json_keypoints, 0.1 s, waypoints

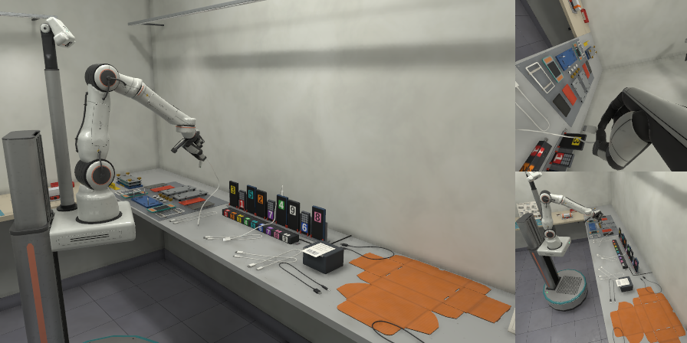R 553 347 1106, 61 22 -76, -24 97 8, 0, tips 24 56 155, 26 74 157, 10 64 90, -14 61 79, -31 60 72. Base. Camera 106 -1652 1538, 34 91 -24, 94 -35 -1
{"arm": {"points": [480.4, 321.0, 1198.1, 555.7, 337.6, 1105.6, 550.8, 356.9, 1107.3], "thumb": [24.1, 56.2, 155.3], "index": [26.4, 74.2, 157.2], "middle": [9.6, 63.8, 89.8], "ring": [-14.0, 60.6, 79.5], "little": [-31.4, 59.6, 72.2]}, "base": [0.0, 0.0, 0.000]}

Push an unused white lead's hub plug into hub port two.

{"arm": {"points": [570.9, 369.9, 1043.6, 664.5, 371.8, 967.9, 659.6, 391.0, 965.0], "thumb": [25.2, 66.1, 150.2], "index": [27.8, 65.2, 152.2], "middle": [9.5, 63.8, 89.7], "ring": [-14.2, 60.9, 79.3], "little": [-30.9, 59.6, 72.0]}, "base": [0.0, -0.2, 0.000]}
